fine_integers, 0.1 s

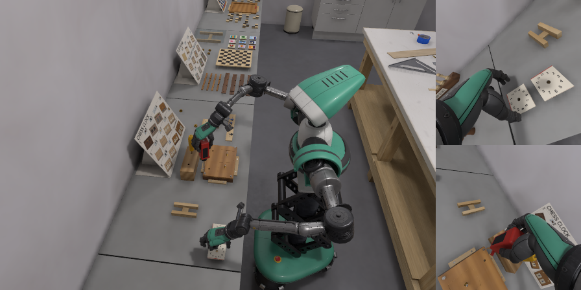R 542 63 1096, 1 -2 -100, 86 50 0, 36, tips 16 21 124, 20 71 125, 3 72 125, -13 70 122, -28 68 109. L 424 476 944, 0 0 -100, -100 0 0, 84, tips 15 3 125, 24 -96 125, 6 -96 125, -10 -40 66, -21 -39 60. Base. Camera 334 1166 2155, 9 -73 -68, -99 -13 1
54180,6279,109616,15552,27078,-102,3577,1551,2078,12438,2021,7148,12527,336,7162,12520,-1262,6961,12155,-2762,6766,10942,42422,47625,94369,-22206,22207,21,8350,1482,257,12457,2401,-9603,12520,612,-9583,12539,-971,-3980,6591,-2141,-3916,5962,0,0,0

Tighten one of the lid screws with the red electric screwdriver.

54113,6318,109562,15581,27097,-118,2124,1723,5778,11124,1994,5002,11910,395,5943,12126,-1192,6451,12034,-2754,6800,10940,42387,47609,94365,-22205,22206,19,8331,1490,247,12460,2400,-9622,12517,609,-9544,12532,-978,-4046,6538,-2128,-3924,5960,4,-11,-2
